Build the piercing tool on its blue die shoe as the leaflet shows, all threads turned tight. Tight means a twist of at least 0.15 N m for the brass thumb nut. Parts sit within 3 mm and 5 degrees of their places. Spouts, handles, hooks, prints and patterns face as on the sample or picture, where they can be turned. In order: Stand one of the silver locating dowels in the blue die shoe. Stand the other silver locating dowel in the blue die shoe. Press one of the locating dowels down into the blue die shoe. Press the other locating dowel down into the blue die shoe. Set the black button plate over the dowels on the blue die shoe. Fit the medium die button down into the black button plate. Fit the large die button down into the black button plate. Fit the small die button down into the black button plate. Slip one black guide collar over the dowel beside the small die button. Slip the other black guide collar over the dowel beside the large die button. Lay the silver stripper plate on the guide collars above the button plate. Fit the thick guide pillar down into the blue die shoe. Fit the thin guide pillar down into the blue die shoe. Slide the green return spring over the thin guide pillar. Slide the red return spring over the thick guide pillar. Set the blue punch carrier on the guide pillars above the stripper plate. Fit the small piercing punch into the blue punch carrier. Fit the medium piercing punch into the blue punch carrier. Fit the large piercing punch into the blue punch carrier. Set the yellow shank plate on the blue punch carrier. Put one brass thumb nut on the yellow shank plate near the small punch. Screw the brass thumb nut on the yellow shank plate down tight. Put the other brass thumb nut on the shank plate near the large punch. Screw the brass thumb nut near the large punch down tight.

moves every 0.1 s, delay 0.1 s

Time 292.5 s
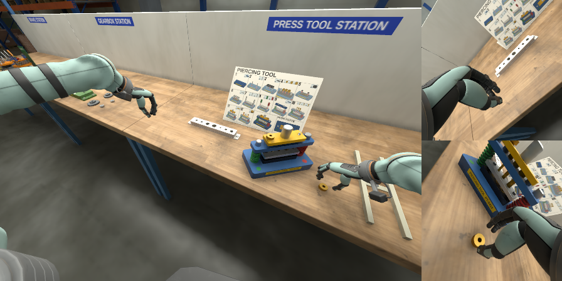C543 R599620319500600500453500588037t512514604i520564605m505564605e631567229 L441576366500600500452500412005t513470605i520452605m505452605e385531287

R499506499
R499512499500501500500
R499514499
R500512499t501503500i500497500m501497500
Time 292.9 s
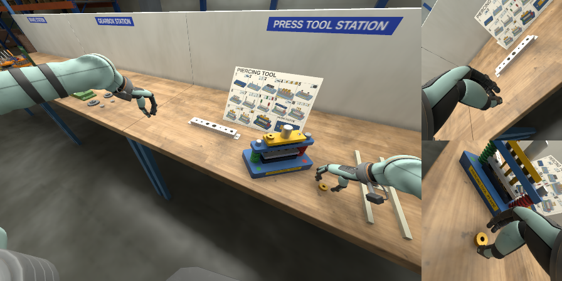C543 R599624319500600500453500588037t512514604i520564605m505564605e630569229 L441576366500600500452500412005t513470605i520452605m505452605e385531287

R500507499t501505500i500495500m501495500
R500502499m500495500
Rt500504500i500495500m500495500
Rt500504500i500495500m500495500
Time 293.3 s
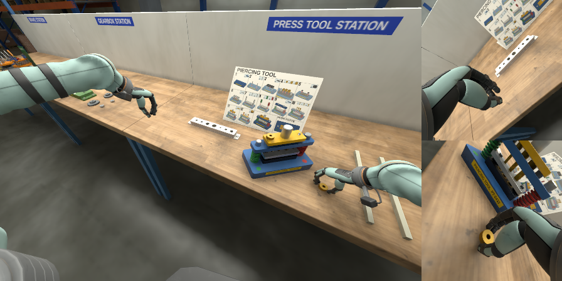C543 R599628319500600500453500588030t513517604i520560605m506560605e630571229 L441576366500600500452500412005t513470605i520452605m505452605e385531287

R499499499i500495500m500495500
Rt500504500i500495500m500495500
Rt500501500i500499500m500499500
Rt501507499i500497499m500497499
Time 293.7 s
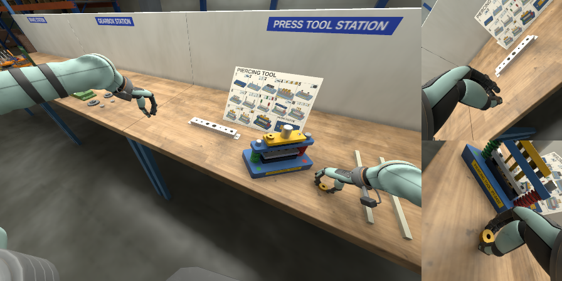C543 R599628319500600500453500588024t513519605i520555606m506555606e630571229 L441576366500600500452500412005t513470605i520452605m505452605e385531287

Rt501513497i499495498m500495497
Rt501515496i499494498
Rt501515496i499493498m499493497
hold
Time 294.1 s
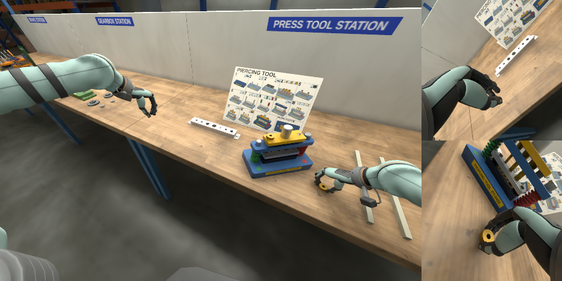C543 R599628319500600500453500588022t513521604i520555605m506555605e630571229 L441576366500600500452500412005t513470605i520452605m505452605e385531287

hold
hold
hold
R499487499
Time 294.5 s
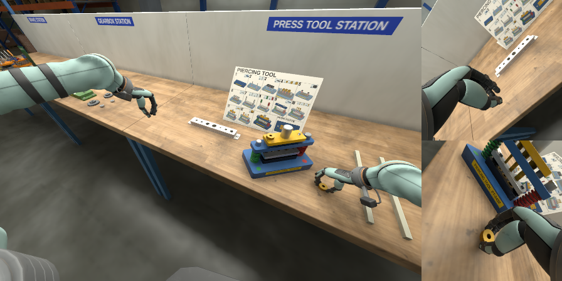C543 R599628319500600500453500588021t513521604i520555605m505555605e630571229 L441576366500600500452500412005t513470605i520452605m505452605e385531287

R499474500
R497462503500498500500
R495453507500497500500
R491450514500495500500
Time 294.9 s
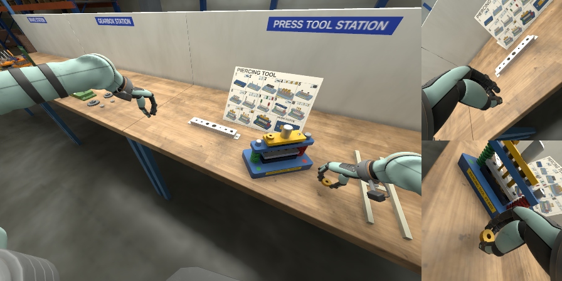C543 R598618320500600500452500588021t513521604i520555605m505555605e631566230 L441576366500600500452500412005t513470605i520452605m505452605e385531287

R488450520500492500500
R484454526500490500500
R481459531500488500500
R479465535500486500500
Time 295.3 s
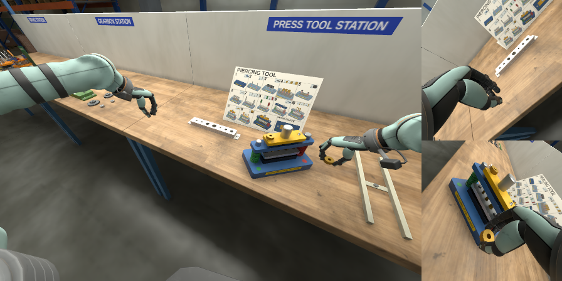C543 R592595330500600500441500581021t513521604i520555605m505555605e626559246 L441576367500600500452500412005t513470605i520452605m505452605e385531287

R477472538500485500500
R477481538501485499500
R479490534501487499500
R485500524501491500500
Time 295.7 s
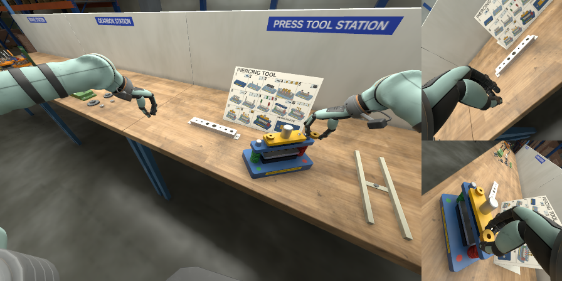C543 R584585345500600499425501567021t513521604i520555605m505555605e616557262 L441576366500600500452500412005t513470605i520452605m505452605e385531287

R491507513501495500500
R497505505501498500500
hold
hold
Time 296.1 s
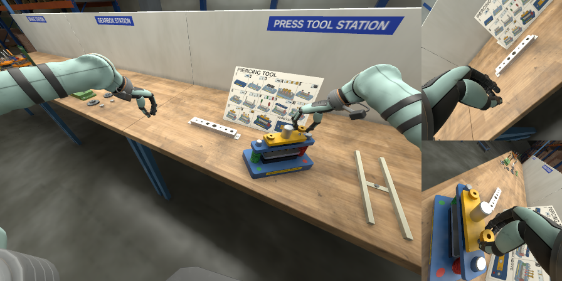C543 R579587353500600500419500559021t513521604i520555605m505555605e608558271 L441576366500600500452500412005t513470605i520452605m505452605e385531286

hold
hold
hold
R501503498
R502506498
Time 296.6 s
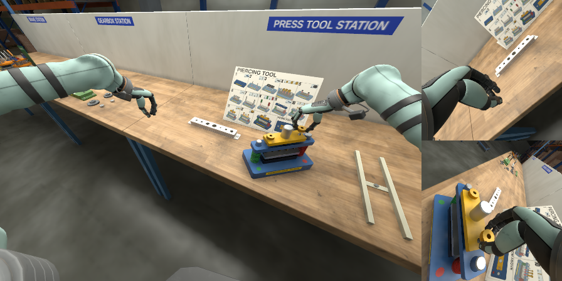C543 R579587353500600500419500559021t513521604i520555605m505555605e608558271 L441576366500600500452500412005t513470605i520452605m505452605e385531287

R502505499499500500500
R501504499499503500500
R500502499500521500500
R501500498500540500500
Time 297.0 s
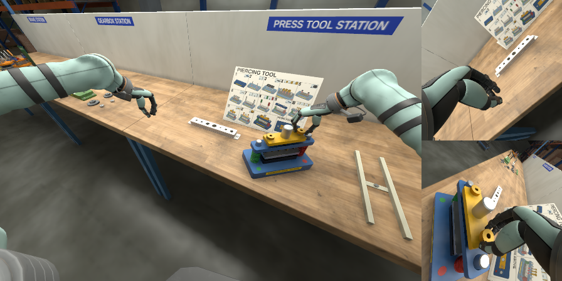C543 R580590353500600499424501565021t513521604i520555605m505554605e610559268 L441576366500600500452500412005t513470605i520452605m505452605e385531287

R501500498500548500500
R500500499501546500500t501510498i499494499m501496499
R500499499501529500500t501503500i500498500m500498500
Rt501499500i500501500m500501500
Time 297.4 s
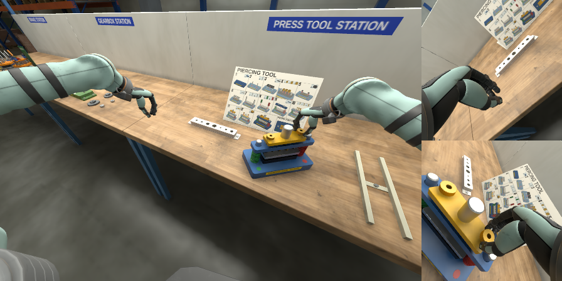C543 R580590353500600500479500598021t512521604i520555605m505555605e615554264 L441576366500600500452500412005t513470605i520452605m505452605e385531287

Rt501499500i500502500
R500499498500500500500t501499500i500503500m500502500
Rt501498500i500503500m500503500
Rt501495500i500507500m500507500
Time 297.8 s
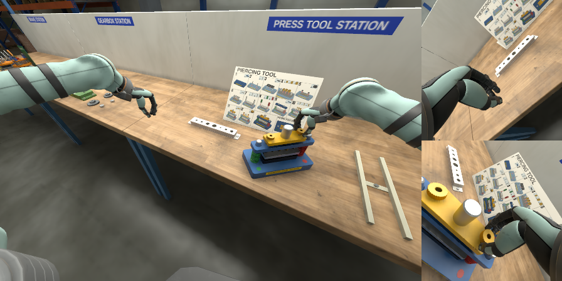C543 R579590353500600499483501598025t512519604i520557605m505556605e615554264 L441576366500600500452500412005t513470605i520452605m505452605e385531287

Rm500507500
Rt500497500
hold
R500498500
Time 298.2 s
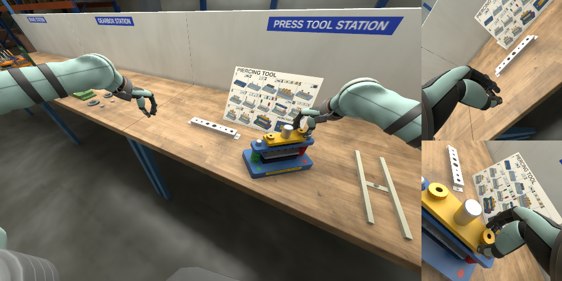C543 R579590353500600499483501598036t513515604i520563605m505563605e615554264 L441576366500600500452500412005t513470605i520452605m505452605e385531287

R500498503
R498497507
R490497509
R484498510
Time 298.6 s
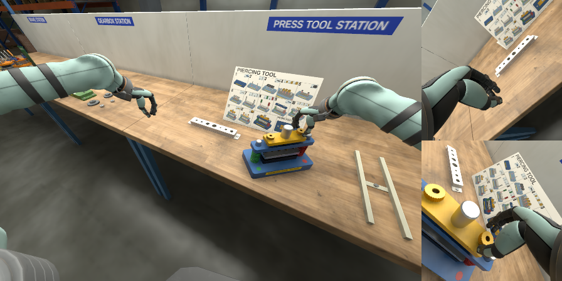C543 R578589356500600499483501598040t512511605i520564605m505564605e612554267 L441576366500600500452500412005t513470605i520452605m505452605e385531287

R489499516t501506500
R499499520t501509500
R512499516t498510499
R521499506t495509499
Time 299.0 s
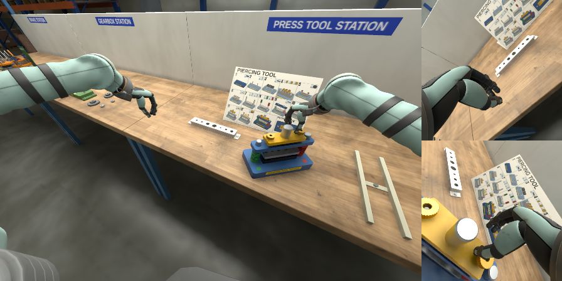C543 R575589362500600499483501598041t517510605i520564605m505564605e608555272 L441576367500600500452500412005t513470605i520452605m505452605e386531287

R521500492
R515499481t495500500
R502499477t496495501
R489499480t499491501
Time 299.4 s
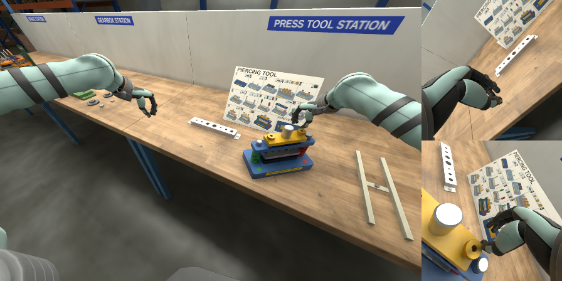C543 R582589360500600499483501599026t511525603i520564605m505564605e611555268 L441576366500600500452500412005t513470605i520452605m505452605e385531286

R480499492t503489502
R478498505t507492501
R485499515t510498501
R496500521t510506501
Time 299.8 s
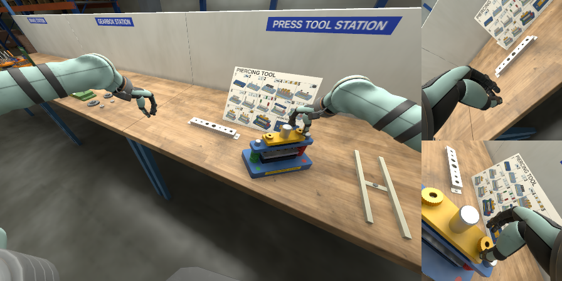C543 R576589358500600500483500598044t506507604i520564605m505564605e611555269 L441575366500600500452500412005t513470605i520452605m505452605e385531287

R510500517t505510500
R520500507t500513500
R522499493t496510499
R517499481t491504500
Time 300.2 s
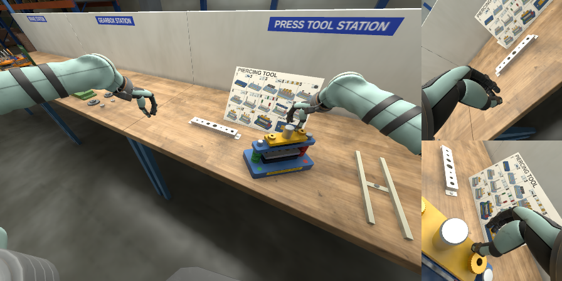C543 R579590364500600499483501599037t522514604i520564605m505564605e608555272 L442576366500600500452500412005t513470605i520452605m505452605e386531287

R504500477
R493500478t490489502
R493500480t494481503
R497500483t498472505
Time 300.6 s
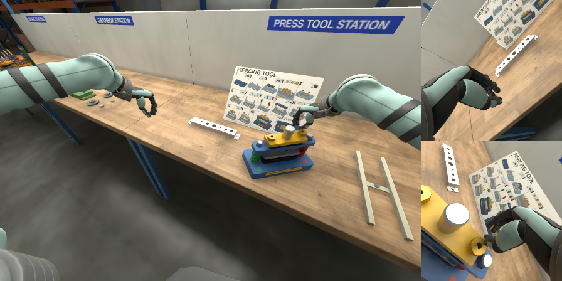C543 R580589357500600500483500599015t511537599i520564605m505564605e613555265 L441576366500600500452500412005t513470605i520452605m505452605e385531286

R499501487t501465506
Rt502459506
Rt508457505
Rt514469501
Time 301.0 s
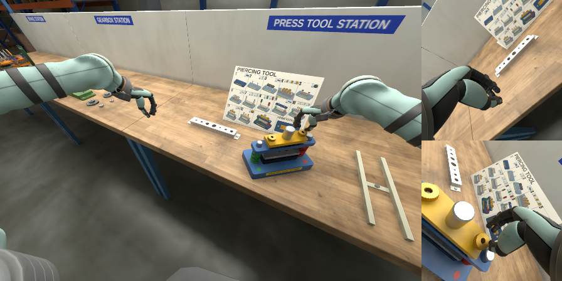C543 R580589353500600499482501598029t501522602i520564605m505564605e615554263 L441576366500600500452500412005t513470605i520452605m505452605e384531285

Rt507502501
R500500501t503515501
Rt500518501
Rt500511500
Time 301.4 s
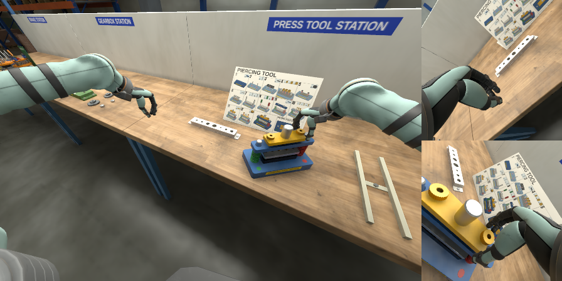C543 R580590353500600499483501598048t513503605i520564605m505564605e615555264 L441576366500600500452500412005t513470605i520452605m505452605e386531287

hold
hold
R499498502
R499498507
